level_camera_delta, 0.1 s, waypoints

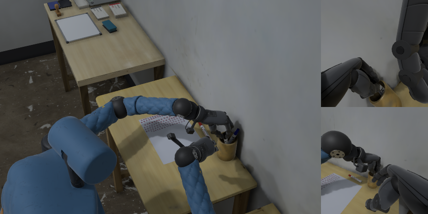R 112 1094 1008, -15 84 52, 86 -15 49, 50, tips 17 14 124, 27 80 125, 6 80 125, -16 80 121. L 226 1127 1114, 35 93 3, -93 36 -7, 3, tips 17 -36 123, 24 -55 125, 6 -56 124, -14 -43 56. Camera 1269, -2 66 75, 100 2 0

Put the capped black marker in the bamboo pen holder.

R500500501500500500501t500501500i500500500m500500500r500500500 L500502500500500500497t502487496i499508497m500505498r500501501
